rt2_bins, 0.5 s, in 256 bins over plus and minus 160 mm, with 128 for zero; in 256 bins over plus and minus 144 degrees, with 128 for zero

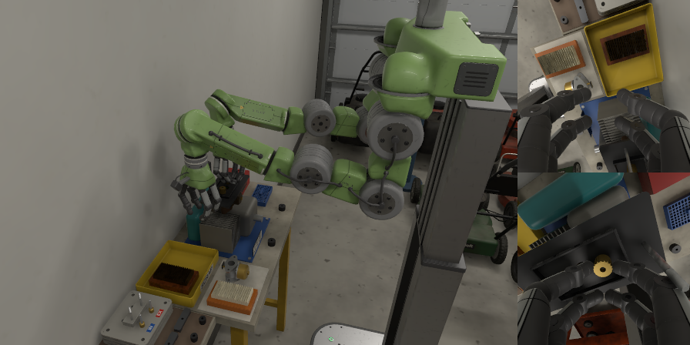R 535 -14 1077, -14 7 -99, -43 -90 0, 19, tips 18 -18 147, 18 17 146, -18 8 144, -18 -8 144. L 549 216 1110, 0 0 -100, 94 -34 0, 28, tips 18 22 147, 18 -22 146, -18 -22 146, -18 21 147. Base. Camera 156 1040 1771, 23 -83 -51, -96 -27 0

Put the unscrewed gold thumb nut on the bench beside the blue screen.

0 133 134 134 128 128 101 211 128 128 128 128 128 128 128 134 130 128 121 130 128 128 128 128 128 128 198 128 128 128 128 128 128 128 128 128 128 128 128 128 128 128
